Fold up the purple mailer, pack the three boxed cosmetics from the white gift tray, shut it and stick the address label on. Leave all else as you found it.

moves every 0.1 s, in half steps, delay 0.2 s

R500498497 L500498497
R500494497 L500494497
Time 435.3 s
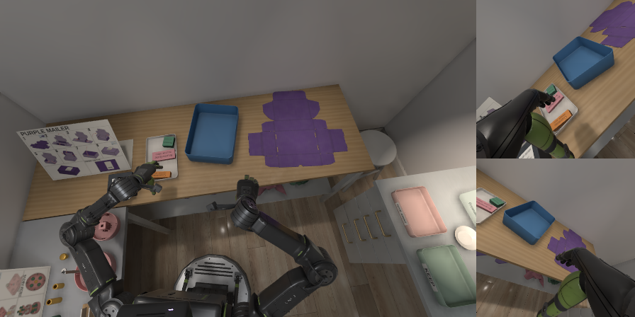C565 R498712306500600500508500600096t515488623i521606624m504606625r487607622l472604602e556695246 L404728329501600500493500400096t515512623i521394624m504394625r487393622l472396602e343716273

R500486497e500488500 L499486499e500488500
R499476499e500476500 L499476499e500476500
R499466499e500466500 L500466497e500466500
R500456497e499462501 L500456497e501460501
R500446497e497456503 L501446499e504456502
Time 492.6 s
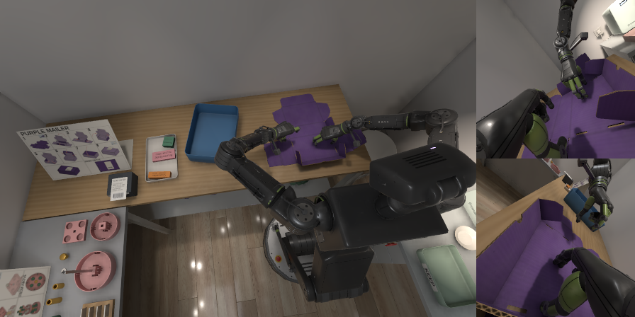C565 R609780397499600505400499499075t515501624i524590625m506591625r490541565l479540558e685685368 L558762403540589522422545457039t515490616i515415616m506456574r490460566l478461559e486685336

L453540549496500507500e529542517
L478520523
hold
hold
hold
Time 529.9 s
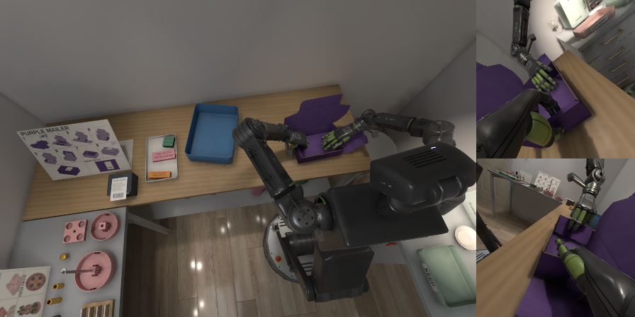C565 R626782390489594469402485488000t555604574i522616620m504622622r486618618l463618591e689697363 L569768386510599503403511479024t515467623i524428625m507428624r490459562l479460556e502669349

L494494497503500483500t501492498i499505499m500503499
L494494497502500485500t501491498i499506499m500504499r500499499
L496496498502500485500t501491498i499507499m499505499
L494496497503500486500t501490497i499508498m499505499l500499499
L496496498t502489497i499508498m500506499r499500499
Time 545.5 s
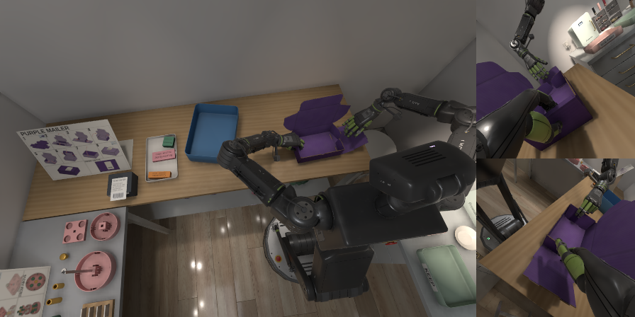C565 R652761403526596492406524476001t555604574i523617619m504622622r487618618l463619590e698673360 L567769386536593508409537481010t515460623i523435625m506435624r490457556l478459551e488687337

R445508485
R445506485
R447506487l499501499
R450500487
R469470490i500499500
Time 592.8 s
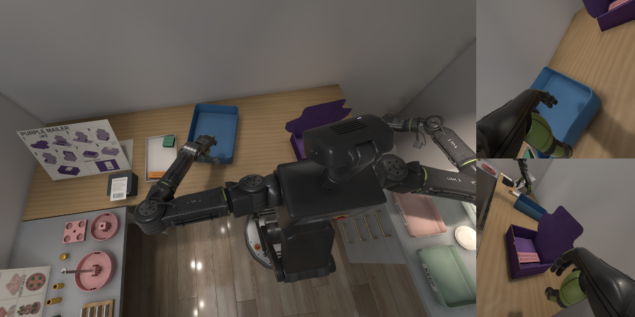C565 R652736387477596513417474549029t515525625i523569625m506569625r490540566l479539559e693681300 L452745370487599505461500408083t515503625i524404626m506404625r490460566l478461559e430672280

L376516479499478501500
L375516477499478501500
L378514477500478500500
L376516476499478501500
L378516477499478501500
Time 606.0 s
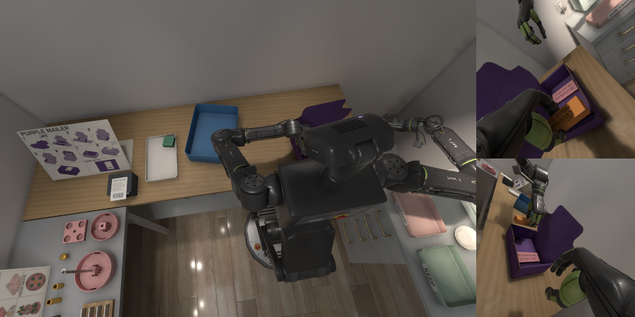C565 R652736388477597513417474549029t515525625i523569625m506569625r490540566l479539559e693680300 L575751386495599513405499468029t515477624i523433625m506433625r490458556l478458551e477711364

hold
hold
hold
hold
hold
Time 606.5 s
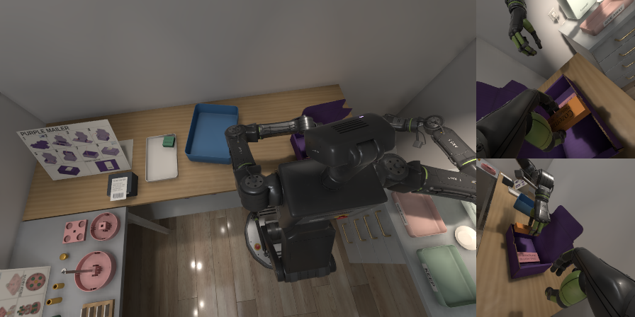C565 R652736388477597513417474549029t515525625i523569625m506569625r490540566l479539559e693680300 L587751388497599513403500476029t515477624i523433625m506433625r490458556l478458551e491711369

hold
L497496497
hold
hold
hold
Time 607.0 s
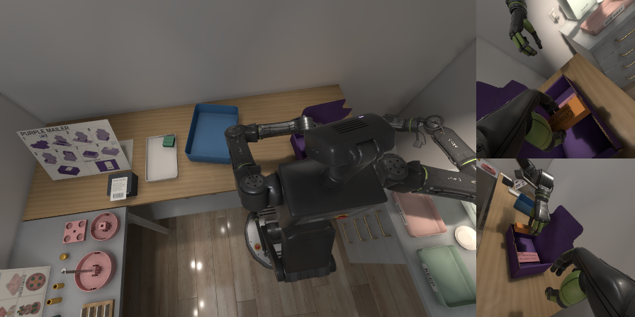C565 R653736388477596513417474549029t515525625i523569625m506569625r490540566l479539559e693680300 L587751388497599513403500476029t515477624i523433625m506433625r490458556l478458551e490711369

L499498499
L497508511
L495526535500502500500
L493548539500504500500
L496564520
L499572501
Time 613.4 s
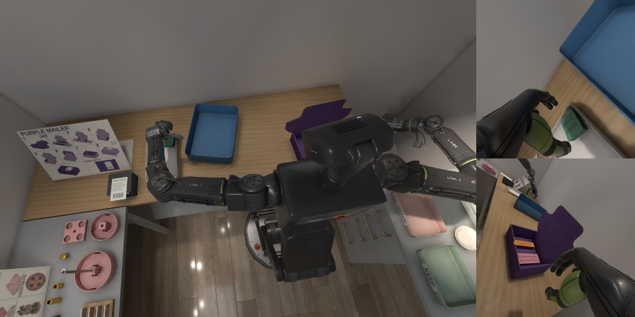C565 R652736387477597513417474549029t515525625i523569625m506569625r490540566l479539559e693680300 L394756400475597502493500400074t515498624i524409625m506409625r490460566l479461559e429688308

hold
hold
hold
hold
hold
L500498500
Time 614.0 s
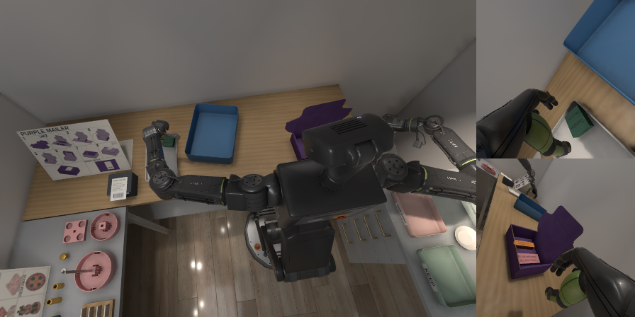C565 R652736387477597513417474549029t515525625i523569625m506569625r490540566l479539559e693680300 L391756401474596501494500400074t515498624i524409625m506409625r490460566l479461559e430690311

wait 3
Re500510497 L503524500501500499500
L503550500500500497500
L503562500
L501554501501500499500
L503544500
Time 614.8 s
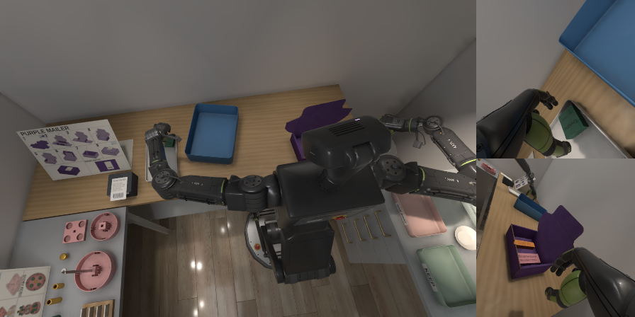C565 R652736387478597513417474549029t515525625i523569625m506569625r490540566l479539559e693682300 L391764401475597501494500400074t515498624i524409625m506409625r490460566l479461559e430694312

L500526500
L500516500
L501516499
L501510499
Lm501498500
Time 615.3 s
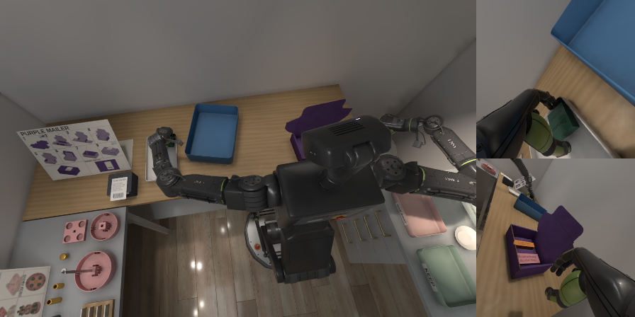C565 R652736387478597513417474549029t515525625i523569625m506569625r490540566l479539559e693681300 L392773402475597502494501400073t515498624i524409625m506410625r490460566l479461559e432699316

hold
hold
Lm500497501
hold
L500500497t500488500i500512500m500512500
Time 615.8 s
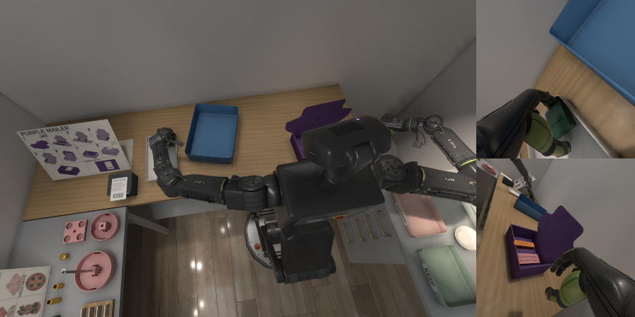C565 R652736387478597513417474549029t515525625i523569625m506569625r490540566l479539559e693681300 L392774402475597502494500400073t515498624i524409625m506410625r490460566l479461559e432699316

L499500493m500512500
L499502493t500489500i500511500m500512500
L500506494t500499500i500499500m500501500
L502508496t500492500i500502500m500502499r500500498l500500498
Lt501485498i499505499m500505498r500500497
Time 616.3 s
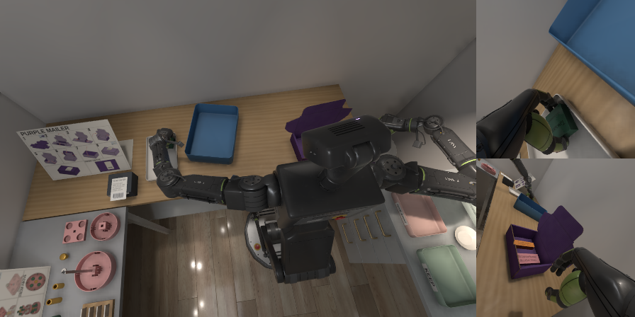C565 R652736387478597513417474549029t515525625i523569625m506569625r490540566l479539559e693681300 L392774401475597502494500400055t515489625i524419626m506419626r490460566l479461559e432699315

Lt502484498i499508499m500508498r500500497l501500497
Lt502483497i499510499m500510498r500500497
L499488499m500511498r500500497l501499497
L499464499r500500497
L500430500t501482498r500500497l500500498
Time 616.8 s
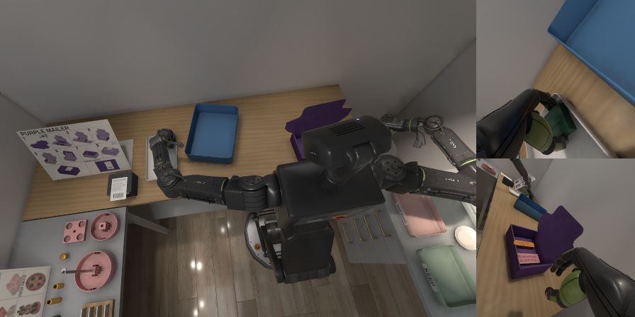C565 R652736387478597513417474549029t515525625i523569625m506569625r490540566l479539559e693681300 L392775400475597502494500400053t515487624i523419625m506419625r490460562l479461556e432700315

L500402500m500509499r500499497l500500498e487450477
L500384500
L500382500
L528410495499504499500r500499498l500499498
L578458490500512500500
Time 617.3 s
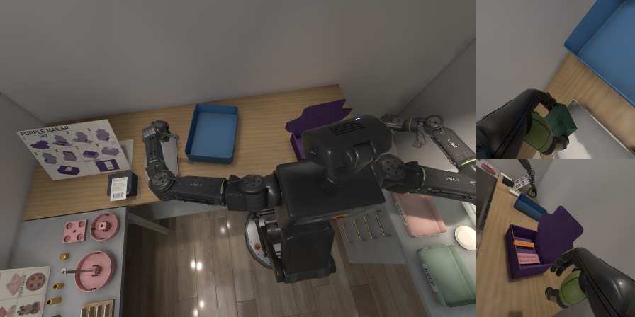C565 R652736387478597513417474549029t515525625i523569625m506569625r490540566l479539559e693681300 L392753400475597502494500400053t515488624i523420625m507420625r490459558l479460553e429690310

L612492486500518500500
L624502483500520500500r499498499l500499499
L624500483501520499500
L625502485499520499500
L622502484499520499500
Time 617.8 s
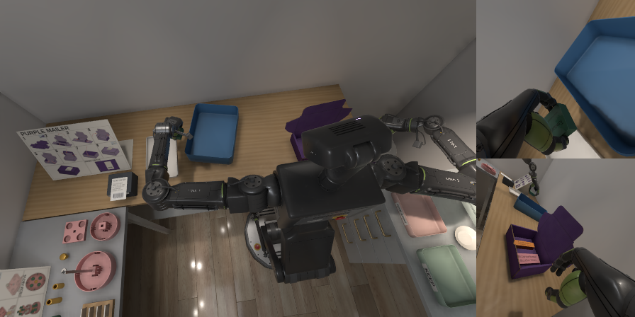C565 R652736387478597513417474549029t515525625i523569625m506569625r490540566l479539559e693681300 L412745398475597504483500401053t515488624i523420625m507420626r490458556l478459551e428684300

L622504484500520497500
L622502484500520497500
L622502484499520499500
L622502484500520500500
L622502487500520500500
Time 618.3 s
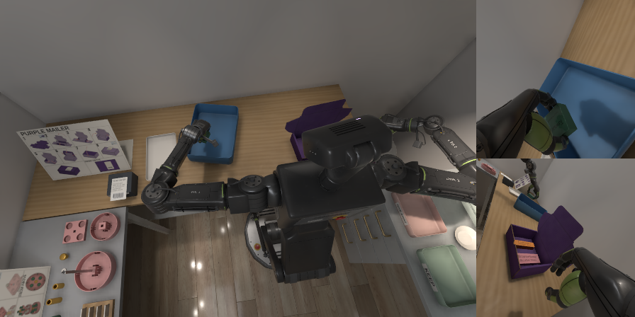C565 R652736387478597513417474549029t515525625i523569625m506569625r490540566l479539559e693681300 L450746393477597509463500407053t515488624i523420625m507420626r490457556l478458551e428683297

L622500487500520500500e503518544
L621502489500520497500
L621500491500520497500
L622504490499522499500
L621502491500522500500
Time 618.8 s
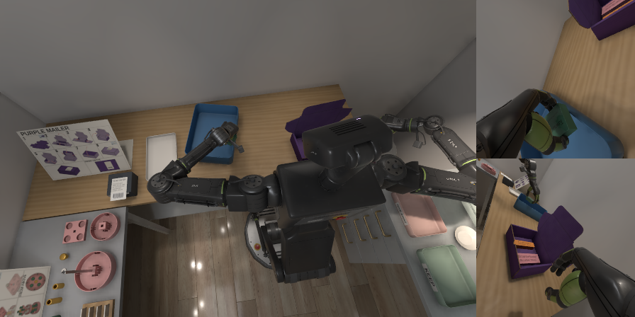C565 R652736387477597513417474549029t515525625i523569625m506569625r490540566l479539559e693681300 L483747390479597513446500416053t515488624i523420625m507420626r490457556l478458551e429688307

L621502491500520500500
L622502493501520499500
L623502494501522499500t500482498m499509498e557542597
L622500496500522500500
L620500497500522500500
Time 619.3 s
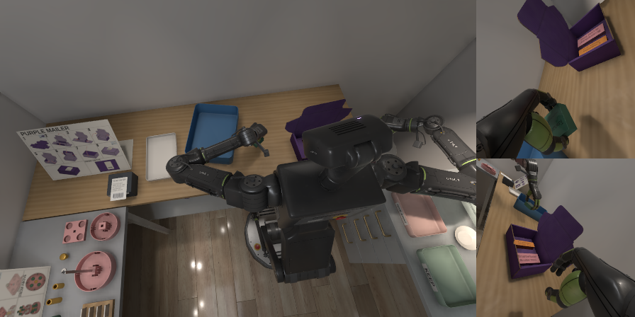C565 R652736387478597513417474549029t515525625i523569625m506569625r490540566l479539559e693681300 L514748389482597516432500427053t515488624i523420625m507420626r490457556l478458551e438702330

L619502499501522499500
L619502499501522499500
L619500499499522499500
L620500500499522499500e601510564
L620502500501522499500e604504556
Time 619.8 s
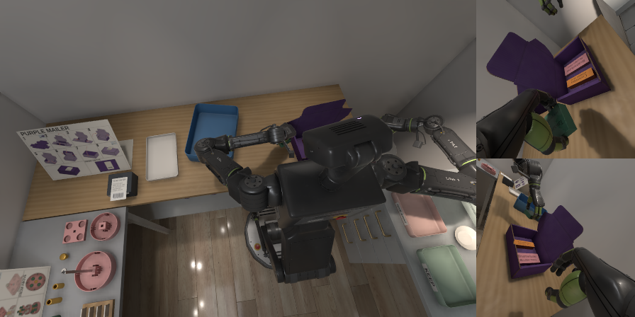C565 R652736388477597513417474549029t515525625i523569625m506569625r490540566l479539559e693681300 L551749389486597520417500444053t515488624i523420625m506420625r490457556l478458551e460711354

L619502501501522499500
L619502501501522499500
L619500501501522499500
L619500501501522499500
L620500500501522499500
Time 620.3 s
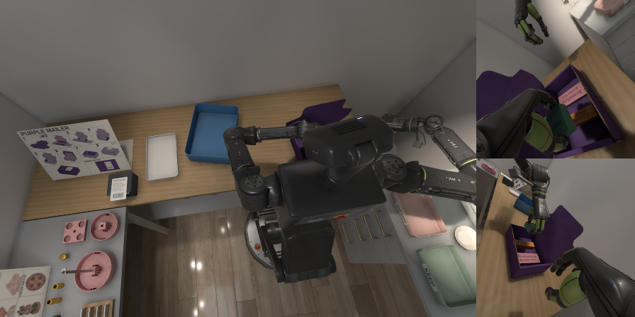C565 R653736388477597513417474549029t515525625i523569625m506569625r490540566l479539559e693681300 L585751390490597522407499463053t515488624i523420625m506420625r490457556l478458551e489713368

L593500500500518497500
L541498500
hold
hold
hold
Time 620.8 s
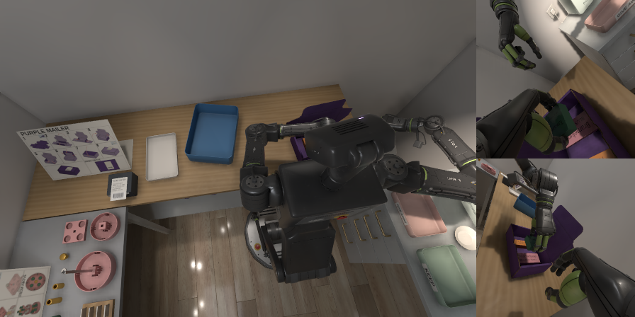C565 R653736388477596513417474549029t515525625i523569625m506569625r490540566l479539559e693681300 L608751390494597523403499477053t515488624i523420625m506420625r490457556l478458551e512712371

hold
L496526523
L493556542
L492580532e502524487
L495584510
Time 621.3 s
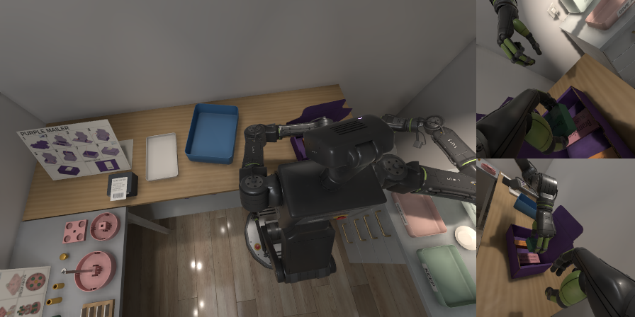C565 R653736387477596513417474549029t515525625i523569625m506569625r490540566l479539559e693681300 L607755394494597523403500476053t515488624i523420625m506420625r490457556l478458551e511713371

L499560499
L499530496t499482497i500508499
L499516496
L499514499
L499508499
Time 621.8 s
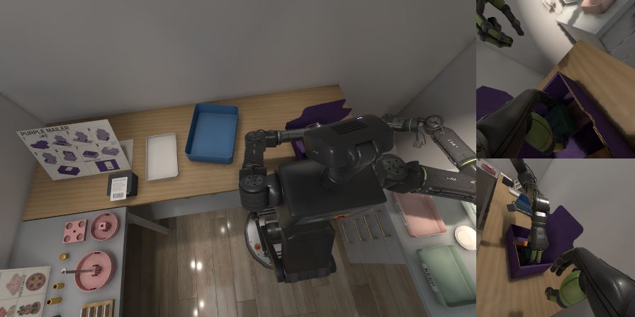C565 R652736388477597513417474549029t515525625i523569625m506569625r490540566l479539559e693681300 L606772397494597523403500476053t514488624i524420625m506420625r490457556l478458551e511719367

hold
Lt502481498m500509498
hold
R496494501 Lt502486499i500506500m500507499
R487482509496504504500 Lt500495500i500502500m500502500
R478468520491510511500e504502519 L499496499t500501500i500499500m500499500
R472462526490512512500e503506524 L499472499t500503500i500497500m500497500
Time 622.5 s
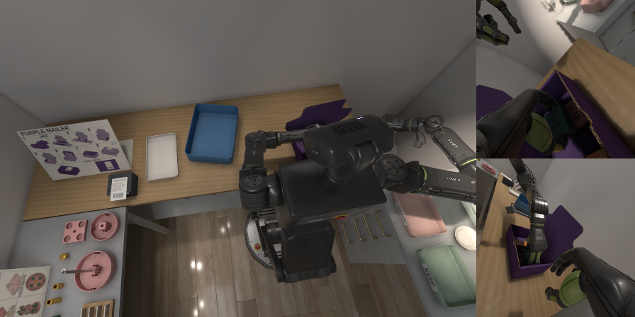C565 R652736388477596513417474549029t515525625i523569625m506569625r490540566l479539559e693681300 L606773397494597523403500476053t513488624i524420625m506420625r490457556l478458551e511720367

R472460526490512512500e505498526 L497442497t500505500i500495500m500495500
R472460526490512512500e505492526 L496412498t501506500i500493500m500493500r500502504l500502504
R474462525490512512500e503498527 L490398495500496500500t501504500i500495500m500495500r500501504l500501503e493452525
R474460525490512512500 L468400486496486493500t501501500i500498500m500498500r500502507l501502505e467444526
R474460525490512512500 L440420474491474484500r500500504e433466513
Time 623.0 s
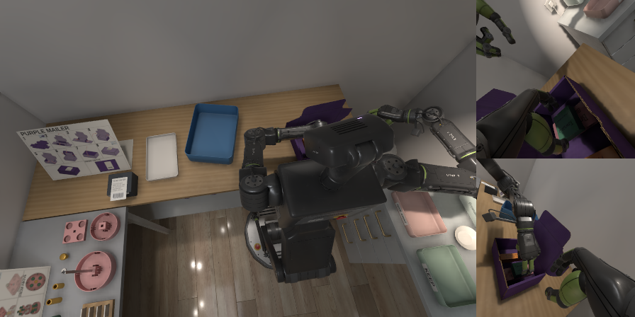C565 R646727395468594507425470560029t515525625i523569625m506569625r490540566l479539559e694680307 L606762397495597523403500476064t513493624i524414625m506414625r490458556l478459551e510716369

R472460526490512512500 L416442463485464478500r500500504l501500502e413502491
R472462523491512511500 L411460460484462477500r500500502l500500502
R483476514 L442480472489476485500r500500502l501501502
R494492503499502501500 L479494489496490496500r500500502l501501502
Ll500500502
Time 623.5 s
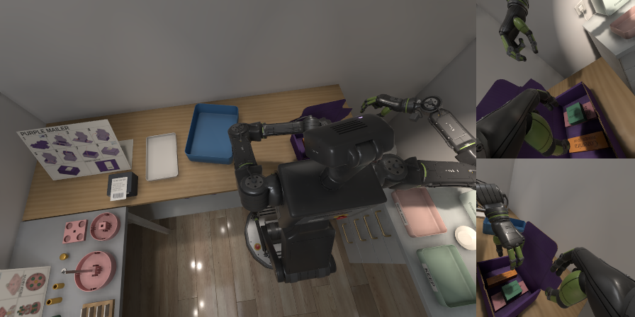C565 R638717402458591502436469571029t515525625i523569625m506569625r490540566l479539559e695679314 L590743389505599514413511453067t514495624i524412625m506412625r490459564l478460557e492711370

R503500497 Lr500501501
hold
hold
R493496496
R493494496 L496498496
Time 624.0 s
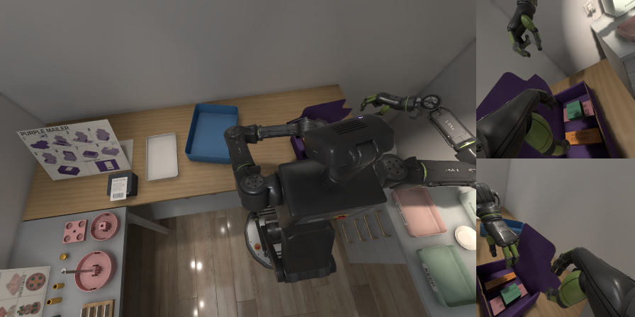C565 R638716403457590502437469571029t515525625i523569625m506569625r490540566l479539559e695679315 L589742388506599513415512449067t514495624i524412625m506412625r490459566l478461559e490712369

R496496496 L496498496
hold
hold
hold
B496496500
R497496497 B486487499
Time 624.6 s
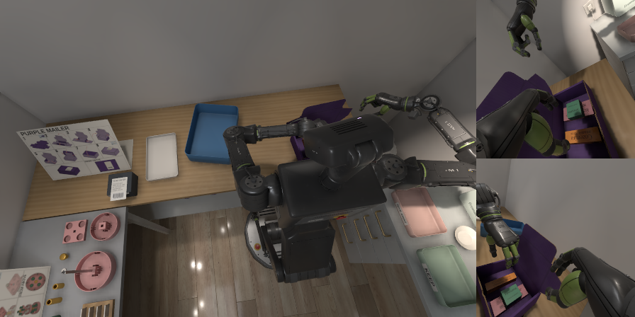C565 R637716402457590502437469571029t515525625i523569625m506569625r490540566l479539559e695679314 L588742388506599513415512449067t514495624i524412625m506412625r490460566l478461560e489712369

B475477498
B467469497
B461463497
B458460497
B459462497
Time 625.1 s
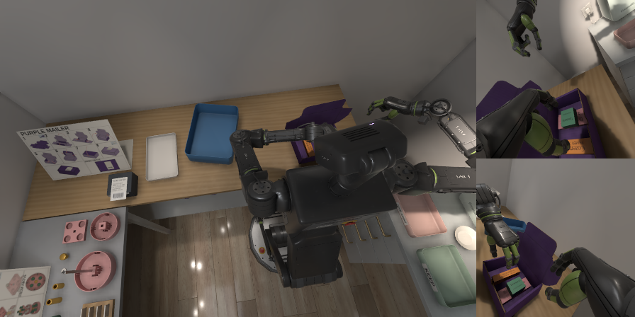C565 R644716396458591502437469572029t515525625i523569625m506569625r490540566l479539559e705679305 L595742382506599513415512449067t514495624i524412625m506412625r490460566l478461560e500712362

B463466497
B471473498
B481482499
B492492499
hold
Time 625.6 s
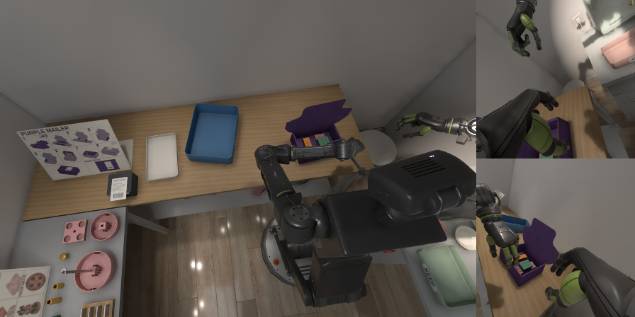C565 R672716375457590503438468572029t515525625i523569625m506569625r490540566l479539559e727679287 L622742362506599513414512450067t514495624i524412625m506412625r490460566l478461560e522712345

hold
hold
hold
hold
hold
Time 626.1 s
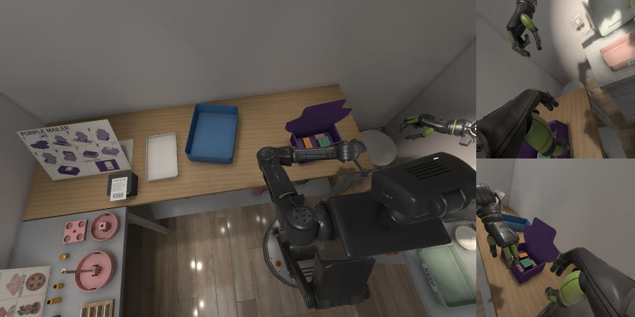C565 R673716374458591502438469572029t515525625i523569625m506569625r490540566l479539559e730679285 L623742361506599513414512450067t514495624i524412625m506412625r490460566l478461560e525712343

hold
R494498500500500500500
hold
hold
R499496499
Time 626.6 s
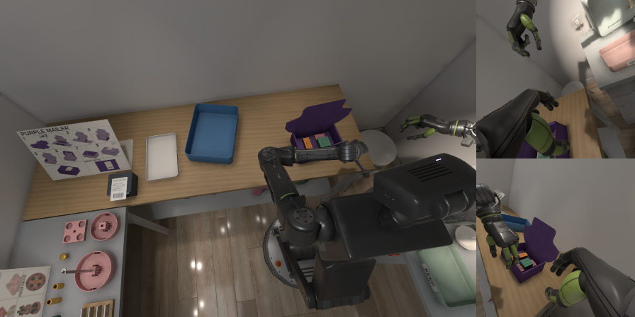C565 R674716374457590503439469572029t515525625i523569625m506569625r490540566l479539559e730679285 L624742360506599513414512450067t514495624i524412625m506412625r490460566l478461560e525712343

R494490503504498502500
R486484508508496506500
R477476513511496509500
R470470520515494510500
R465462527519494515500e500496527
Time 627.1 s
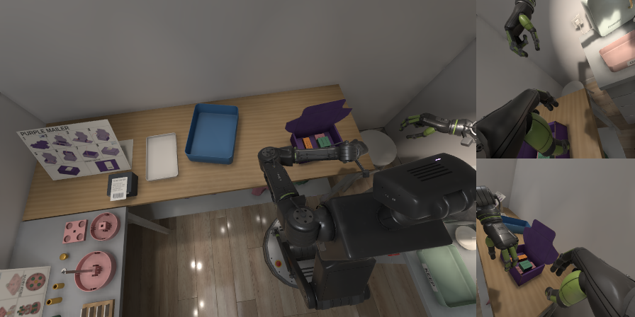C565 R672714375455589504438465571029t515525625i523569625m506569625r490540566l479539559e730679286 L624742360506599513414512450067t514495624i524412625m506412625r490460566l478461560e525712343

R462456533522494518500e502494531
R459450535523496519500e500496535
R456446541525498521500e499498540
R456440547526500522500e496498542
R457440551527504524500
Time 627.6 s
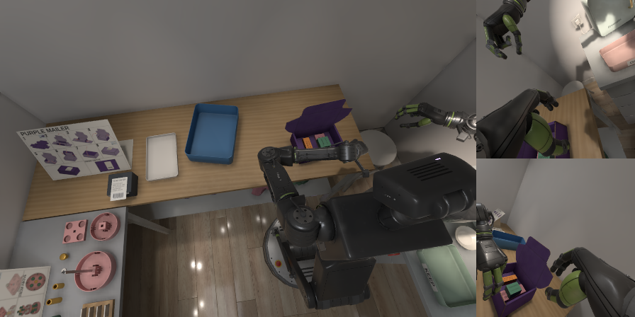C565 R663704384443580517441445559029t515525625i523569625m506569625r490540566l479539559e730678293 L624742361506599513414512450067t514495624i524412625m506412625r490460566l478461560e525712343

R458442555525508524500
R463444560522512523500
R465450562519516520500
R467460564515518519500e485510552 Le504500502
R469470564509520516500e483514555
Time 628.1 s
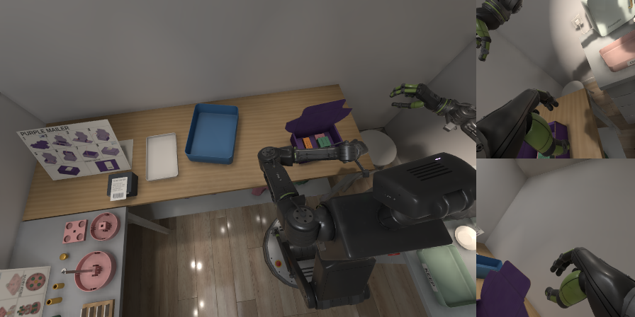C565 R652688400429560536458422546029t515525625i523569625m506569625r490540566l479539559e728678306 L624742360506599513414512450067t514495624i524412625m506412625r490460566l478461560e525712343

R470484561501522513500e480514552
R468492560498520510500e478512553
R466508554491518505500e476514553
R462518547486514502500e476516547
R461528537480512499500e477518543
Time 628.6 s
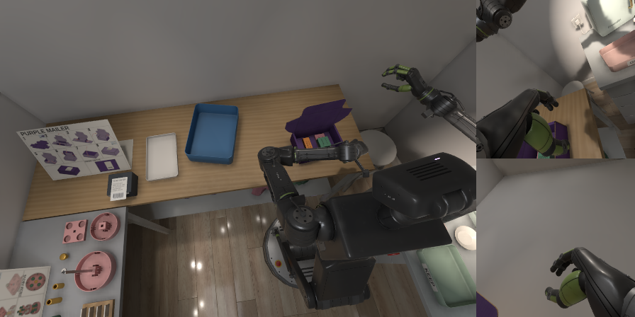C565 R643682419430549552477415548029t515525625i523569625m506569625r490540566l479539559e723680321 L624742360506599513414512450067t514495624i524412625m506412625r490460566l478461560e525712343

R461534528475508499500e475514540
R461538517466504502500e476512536
R464538506460502504500e479508530
R465538492455498504500e482506525
R467530482455496504500e485504519
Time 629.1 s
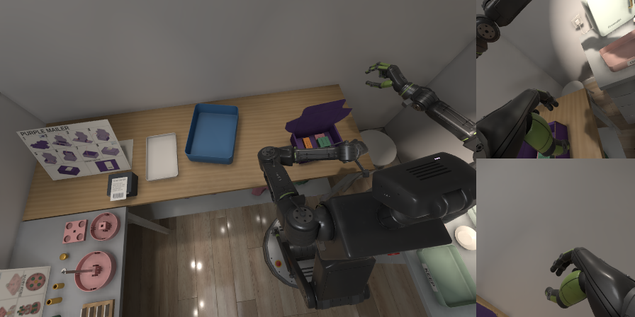C565 R633691429434559546482428567029t515525625i523569625m506569625r490540566l479539559e716684332 L624742361506599513414512450067t514495624i524412625m506412625r490460566l478461560e525712343

R470524473457494504500
R471522469460492504500
R473518468463492504500
R474510469470492503500
R480504472477492502500
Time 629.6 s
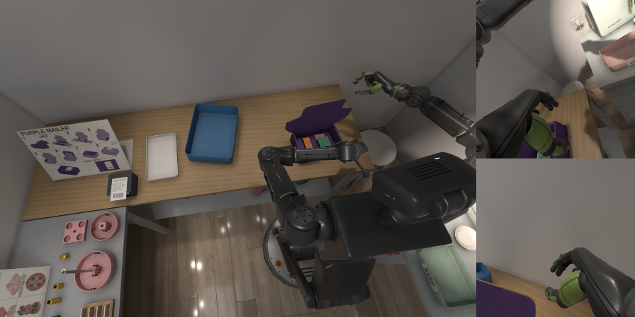C565 R625701423430569516481460590029t515525625i523569625m506569625r490540566l479539559e713685337 L624742360506599513414512450067t514495624i524412625m506412625r490460566l478461560e525712343

R485502478483494502500
R491500487490496501500
R495498491
hold
hold
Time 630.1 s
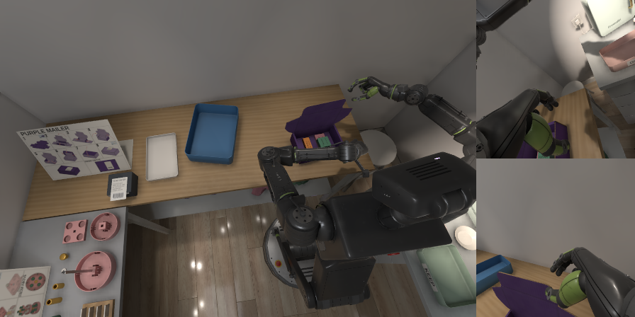C565 R621703417428569498477479595029t515525625i523569625m506569625r490540566l479539559e711685339 L624742360506599513414512450067t514495624i524412625m506412625r490460566l478461560e525712343

hold
hold
R499498499
R501498499
hold
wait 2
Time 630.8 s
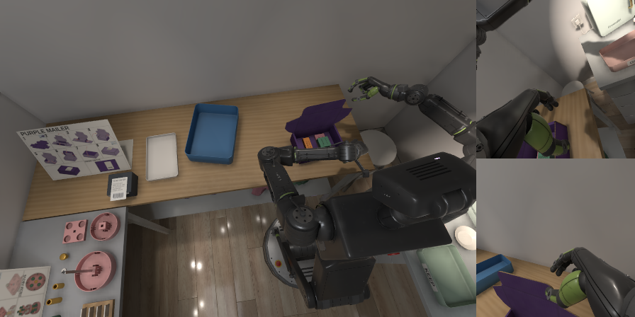C565 R621703417428569498477479595029t515525625i523569625m506569625r490540566l479539559e712685339 L624742360506599513414512450067t514495624i524412625m506412625r490460566l478461560e525712343

L449490507495484491500t501491500i500508500m500508500
L399482518488468481500t501487500i500512500m500512500
L376480520485462475500t500488500i500512500m500512500
L379480520487464477500t500490500i500512500m500512500
L383480519487464477500t500492500i500505500m500505500
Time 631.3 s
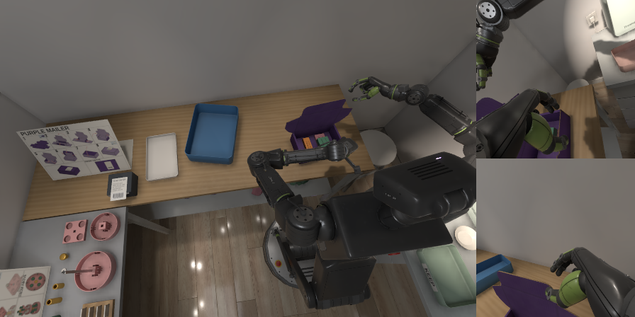C565 R621703417428569498477479595029t515525625i523569625m506569625r490540566l479539559e712685339 L611740363513599509424516437049t515485624i524421625m506421626r490460566l478461560e515714339

L385480520485464478500t500498500i500504500m500505500e402488424
L385480520485464478500t500497500e408478422
L383480519485462478500t500498499i500503499m500503499e417472416
L383480519485462478500t500498500i500501500m501500500
L382480523487462477500
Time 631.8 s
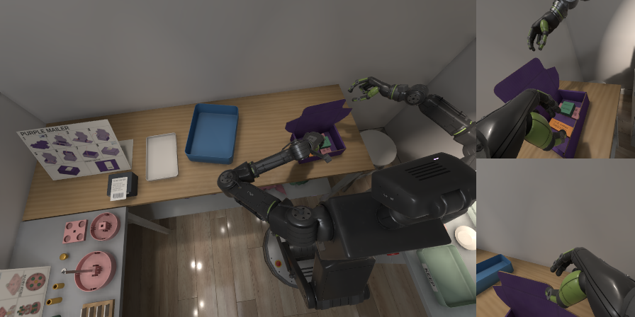C565 R621704417428569498477479595029t515525625i523569625m506569625r490540566l479539559e712685338 L579734369533594504455520413032t515477624i524430625m506431625r490460566l478461560e486713318

L391482539485460475500m500499500
L403482557484458474500
R496502498 L428484581484458477500
R493506498 L454484597484460477500
R493508498499500499500 L474484609487462477500e532514561
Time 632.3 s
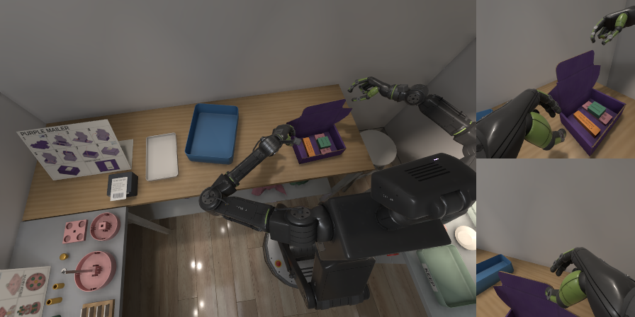C565 R621703417428569498477479595029t515525625i523569625m506569625r490540566l479539559e712685339 L551729380552585508495512401030t515476624i524431625m506431625r490460566l478461560e472705299

R493506498 L482486604488464478500
L492492562492478488500
R497498494 L498496518
R499496493 L501498499501498501500
hold
